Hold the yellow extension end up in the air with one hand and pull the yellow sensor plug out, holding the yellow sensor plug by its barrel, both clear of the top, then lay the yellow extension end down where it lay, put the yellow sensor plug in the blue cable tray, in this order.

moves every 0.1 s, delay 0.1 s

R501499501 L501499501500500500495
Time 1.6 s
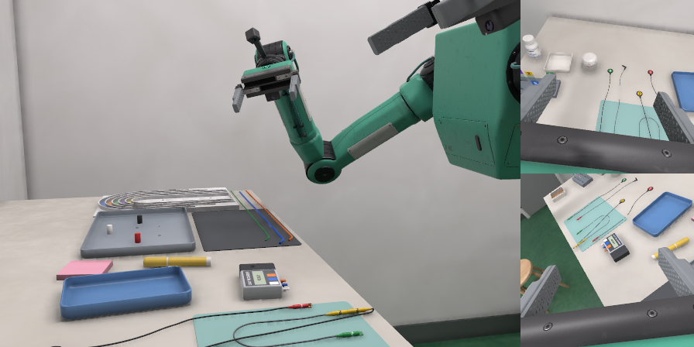C508 R503502516488545412405520523110e545546616 L534486376416548473475510596110e620541373

L496504503500500499500
L488512505501500497495
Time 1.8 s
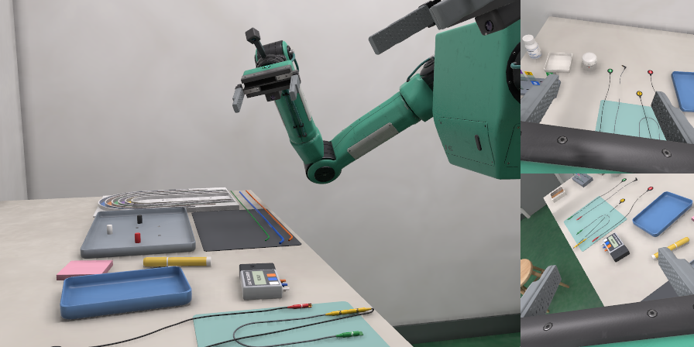C508 R503502516488545412405520523110e545546616 L534486376416548473475510596105e620541373

L479523509502500494500
L472534514502500492495
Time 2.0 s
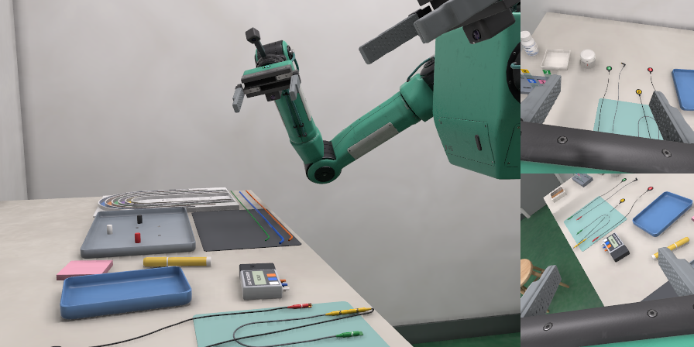C508 R503502516488545412405520523110e545546616 L530489378418551474475510596100e620540373

L471541518503499490500
L474544522503499488494
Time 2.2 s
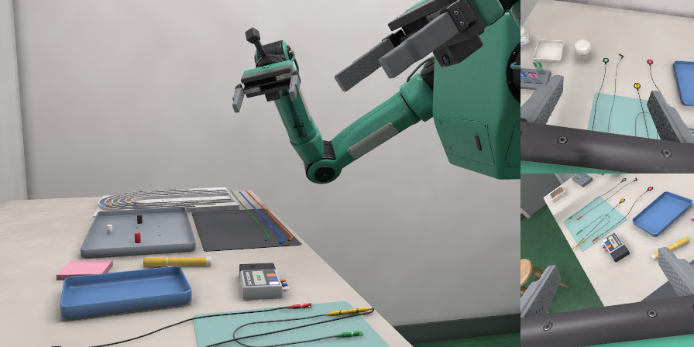C508 R503502516488545412405520523110e544546616 L523498381422557475476510597095e620539373

L480546526504499487500e490494497
L486546529504499487495e486498500
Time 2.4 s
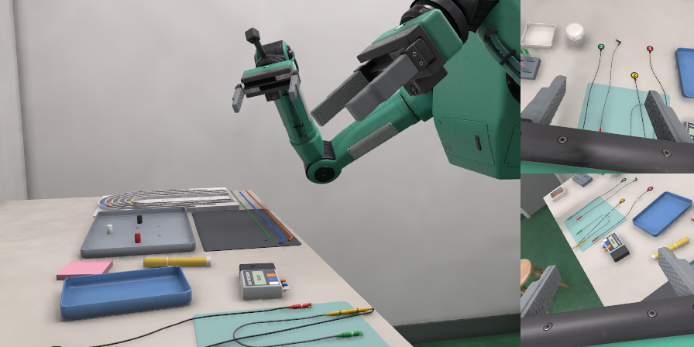C508 R503502516488545412405520523110e544546616 L518508385428564475476510596089e619537371

L492547532504500486500e486495500
L497546534504500484495e489486494
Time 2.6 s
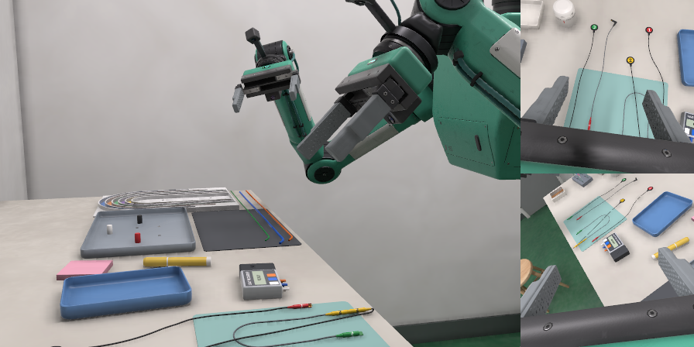C508 R503502516488545412405520523110e544546616 L515518392434572477476509597084e616537372

L504545536505499483500e489480492
L510544537505499483495e487485495
